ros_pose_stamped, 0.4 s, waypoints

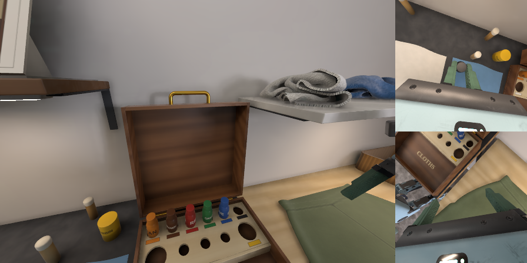R 350 -336 179, 21 40 -89, 88 -47 -1, 110. L 405 339 149, 49 8 -87, 18 -98 1, 21. Base. Head -9 20. Camera 238 -14 395, 93 -14 -34, -15 -99 0
right_pose: {position: {x: 0.3502, y: -0.3357, z: 0.1786}, orientation: {x: -0.835, y: -0.498, z: -0.197, w: 0.121}}
right_gripper: {position: 0.1100}
left_pose: {position: {x: 0.4055, y: 0.3393, z: 0.1493}, orientation: {x: -0.963, y: -0.089, z: -0.255, w: 0.019}}
left_gripper: {position: 0.0208}
base: {forward: 0.0000, left: 0.0000, turn_left: 0.000}
head: {pan: -0.149, tilt: 0.350}

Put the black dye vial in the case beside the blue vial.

right_pose: {position: {x: 0.3504, y: -0.3360, z: 0.1786}, orientation: {x: -0.835, y: -0.498, z: -0.198, w: 0.122}}
left_pose: {position: {x: 0.4220, y: 0.1793, z: 0.1498}, orientation: {x: -0.967, y: 0.007, z: -0.256, w: -0.006}}
left_gripper: {position: 0.0159}
